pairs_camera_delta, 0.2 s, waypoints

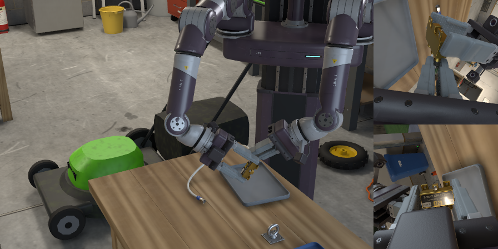R 162 117 1391, 84 53 7, -52 78 34, 54. L 182 82 1426, -79 43 43, -59 -70 -39, 10. Camera 818, -2 -90 -43

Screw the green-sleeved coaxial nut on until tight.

R: position x=+0 y=+1 z=-1 rotation rx=-0.6 ry=-0.1 rz=+0.4 grip=-10 | L: position x=-2 y=-1 z=+0 rotation rx=+1.6 ry=+6.3 rz=-12.3 grip=-10
